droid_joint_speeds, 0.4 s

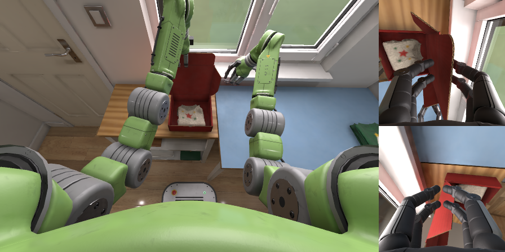R joints 11 23 54 37 158 127 -50, 668 -214 237, 25 34 -91, -97 3 -26, 4, tips 18 -10 147, 18 10 146, -18 10 146, -18 -10 146. L joints -18 38 55 31 127 130 -34, 690 31 342, 34 0 -94, 94 -3 34, 29, tips 19 22 147, 18 -24 146, -18 -23 146, -18 23 146. Torso joints 708. Base. Head 0 62. Camera 100 -1 775, 47 0 -88, 0 -100 0

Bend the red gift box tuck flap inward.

[0.00, 0.00, 0.00, 0.00, 0.00, 0.00, 0.00, 0.97, 0.000, 0.000, 0.000, 0.000, 0.000, 0.000, 0.000, 0.000, 0.000, 0.000, 0.000, 0.000, 0.00, 0.00, 0.00, 0.00, 0.00, 0.00, 0.00, 0.88, 0.000, -0.016, 0.000, 0.000, 0.012, 0.000, 0.000, 0.015, 0.000, 0.000, -0.014, 0.000, 0.000, 0.000, 0.000, 0.000, 0.00, 0.00]
